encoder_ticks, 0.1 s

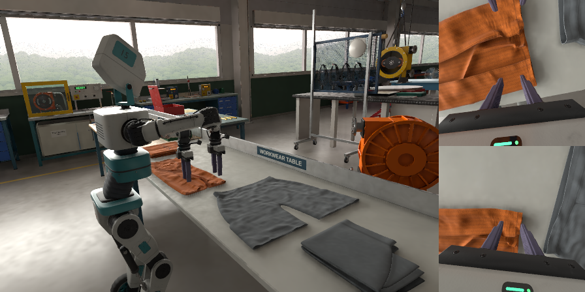R joints 101 28 -116 90 -80 70 -118, 497 -144 868, 0 0 -100, -7 -100 0, 48. L joints 71 -6 -84 94 71 -99 91, 321 -105 866, 0 1 -100, -12 -99 -1, 48. Torso joints 359. Base. Camera -308 -1418 1417, 53 81 -25, 83 -56 -5
3193,2368,731,3067,1139,2842,701,48,2855,1980,1090,3115,2861,918,3080,48,359,0,0,2048

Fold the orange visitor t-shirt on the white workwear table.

3185,2370,728,3066,1132,2835,688,45,2852,1935,1076,3074,2850,936,3115,45,360,0,0,2048
